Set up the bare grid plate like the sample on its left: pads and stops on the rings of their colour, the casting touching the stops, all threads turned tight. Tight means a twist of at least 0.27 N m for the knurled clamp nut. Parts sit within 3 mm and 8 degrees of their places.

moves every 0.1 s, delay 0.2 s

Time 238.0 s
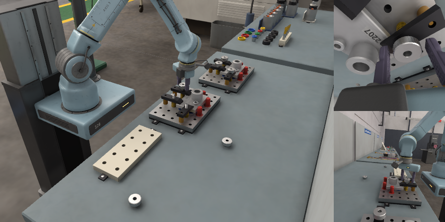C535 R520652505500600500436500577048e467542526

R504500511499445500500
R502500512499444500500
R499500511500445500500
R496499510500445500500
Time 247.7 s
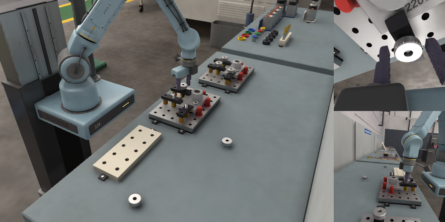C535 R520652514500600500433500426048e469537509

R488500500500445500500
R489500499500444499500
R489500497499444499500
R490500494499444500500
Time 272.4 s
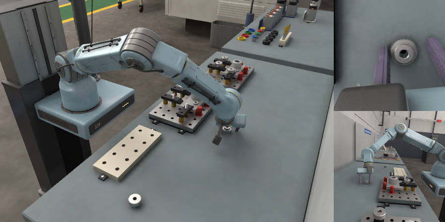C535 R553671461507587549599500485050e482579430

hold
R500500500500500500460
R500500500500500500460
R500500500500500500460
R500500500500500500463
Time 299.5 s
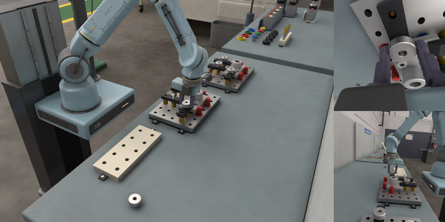C535 R522652471499600500426499567035e477543506

R492501498500555500500
R492501500500555500500
R492501501500554500500
R494501502500544500500
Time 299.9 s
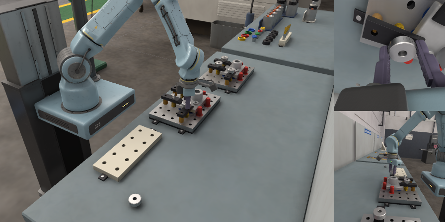C535 R519652469500600500490500599035e479547516

R496501502501532500500
R498501501501518500500
R499501500500507500500
R500501500
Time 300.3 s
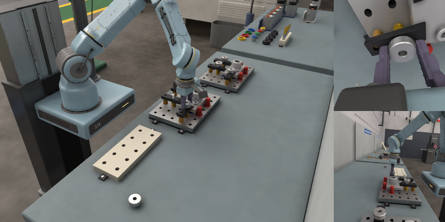C535 R516652470500600500562500578035e480553525

hold
R500501500500499500513
hold
hold
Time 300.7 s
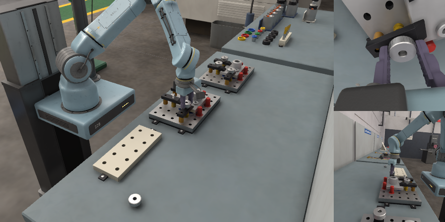C535 R516652470500600500567500574035e481554526

hold
R500500500500499500500
R500500497500490500500
R500500493500478500500
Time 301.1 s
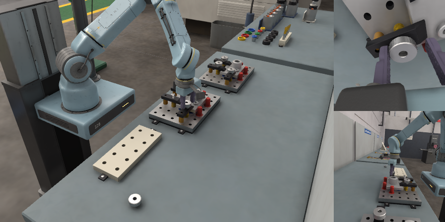C535 R516652470500600500566500575048e481554526

R504500493500463500500
R508500495500451500500
R511499498500446500500
R511499500500445500500
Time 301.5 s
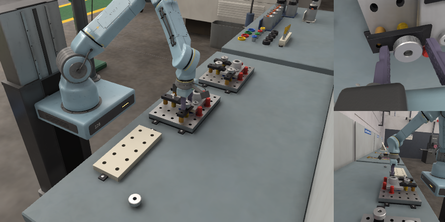C535 R516652468500600500539500592048e480551520

R511500503500445500500
R511500505500445500500
R509499507500445500500
R507500508500445500500
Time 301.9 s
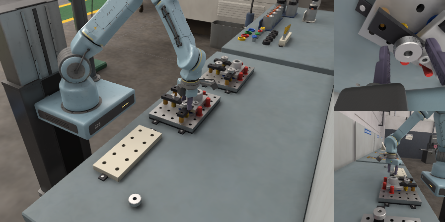C535 R521652468500600500458500591048e479545509

R505500510500446500500
R503500511500446500500
R501500511500446499500
R498500511500446500500
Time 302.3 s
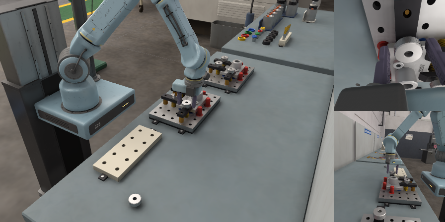C535 R524652472499600500404499529048e477542501

R496500510499445500500
R494500510499445500500
R492499508500446500500
R490500506500445500500
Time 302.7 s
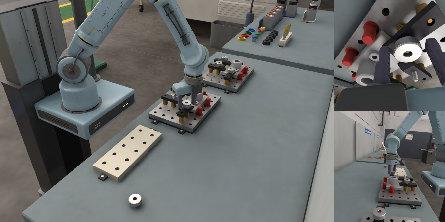C535 R524652476500600500410500457048e474539493

R490500504500445500500
R489500502500445500500
R489500499500445500500
R489500497499446500500
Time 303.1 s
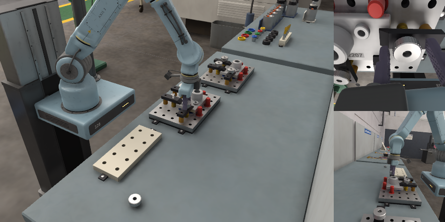C535 R520652479500600500482500402048e471536486

R490500495499446500500
R491500494500445500500e493498481
R493500491500445500500e494499480
R495500490500445500500e494501477
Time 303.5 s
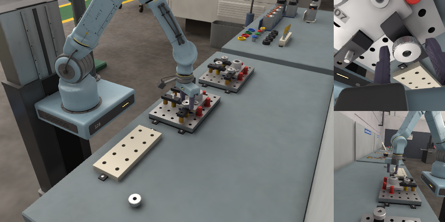C535 R515652478500600500561500421048e467535477

R497501489500445500500
R499501489500445500500
R501500489500445500500
R503500489500446500500
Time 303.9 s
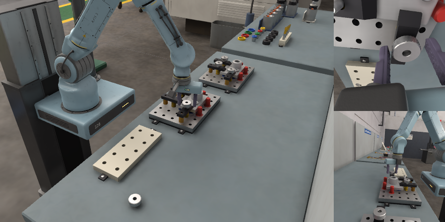C535 R513653474500600500600500493048e465535467

R506500490500446500500
R508500492500447500500
R508500496500455500500
R507500501500468500500
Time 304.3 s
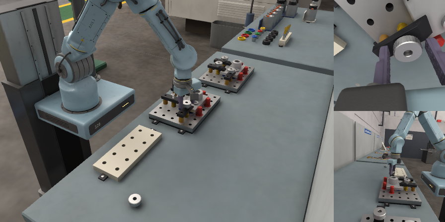C535 R514652469500600500573500569048e464538456

R504500502500482500500
hold
hold
hold
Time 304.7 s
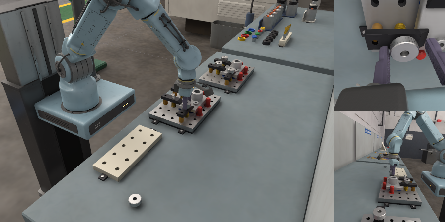C535 R517652469500600500529500596048e464541450

R500500500500500500460
R500500500500500500460
R500500500500501500460
R500500500500501500463
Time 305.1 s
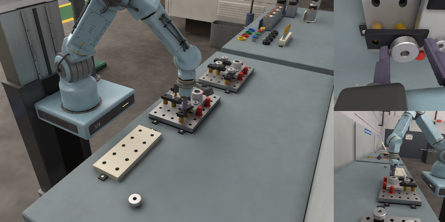C535 R517652469500600500528500596042e464541450

hold
hold
R499500499499505500500
R498500500499517500500
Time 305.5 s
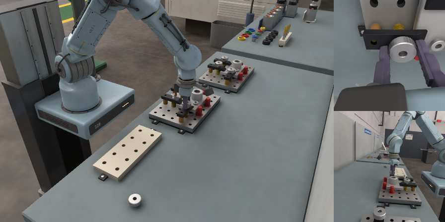C535 R517652469500600501529500596035e464541451

R497500502500531500500
R495500504500544500500
R495500506500552500500
R497500507500555500500
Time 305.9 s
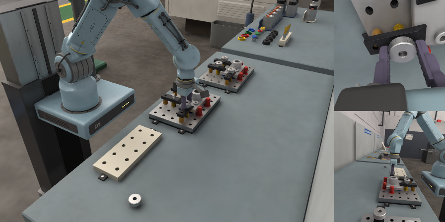C535 R516652470500600500559500581035e464540453

R499500508500556500500
R500500509500555499500
R502500509500555499500e505495527
R504500508501555499500e506497526
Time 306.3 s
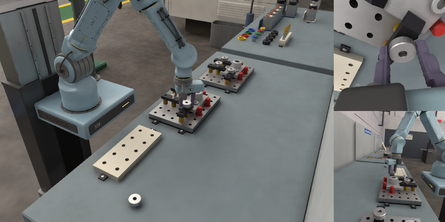C535 R514652473500600500599500511035e465536463

R506500508501555499500e506499524
R508500507501555499500
R509500505500555499500
R510500503500554499500
